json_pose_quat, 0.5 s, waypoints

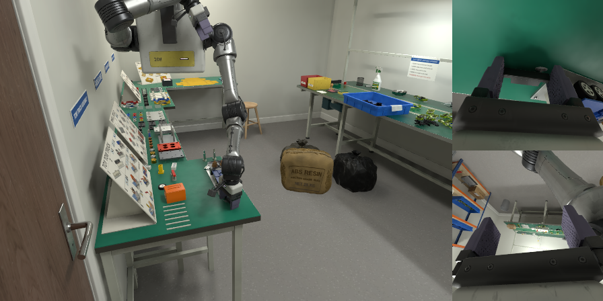R 207 166 647, 16 43 -89, -95 -16 -25, 94. L 515 244 20, -14 -6 -99, -83 -53 15, 65. Base. Camera 1505 200 674, -92 3 -40, 4 100 -1
{"right": {"position": [0.207, 0.166, 0.647], "rotation": [0.223, -0.759, 0.607, 0.073], "gripper": 0.094}, "left": {"position": [0.515, 0.244, 0.020], "rotation": [0.059, 0.874, -0.480, -0.047], "gripper": 0.065}, "base": [0.000, 0.000, 0.000]}

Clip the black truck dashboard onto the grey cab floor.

{"left": {"position": [0.514, 0.245, 0.039], "rotation": [0.054, 0.870, -0.488, -0.043], "gripper": 0.055}}
